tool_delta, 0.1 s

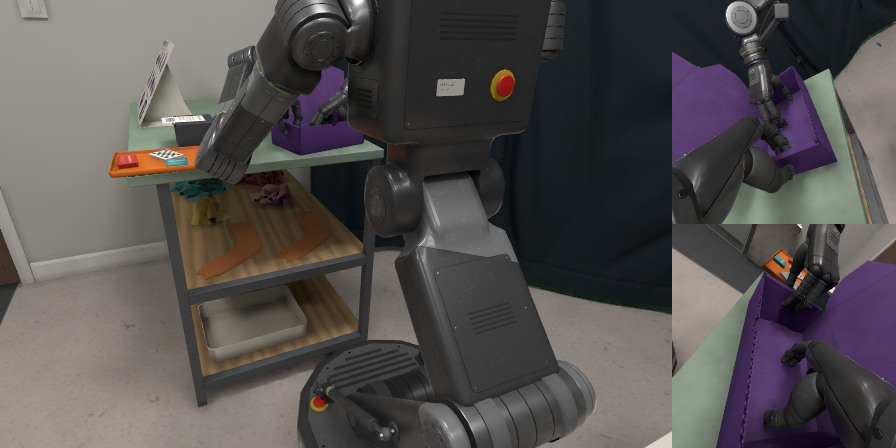R -10 311 1242, -1 100 1, -97 -1 -26, 77, tips 15 1 124, 24 92 125, 6 94 125, -10 40 66, -21 39 59. L -127 271 1138, 6 100 8, -65 10 -76, 13, tips 14 -33 123, 23 -60 123, 7 -63 123, -10 -43 56, -22 -42 51. Base. Camera 1148, 1 44 90, 100 -2 0

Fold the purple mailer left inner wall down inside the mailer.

R502498513501501500485t498508500i500500500m500500501r500500500l500500500 L499501513482501499488t503494498i500501500m499506499r500500500l500500501 B500500500
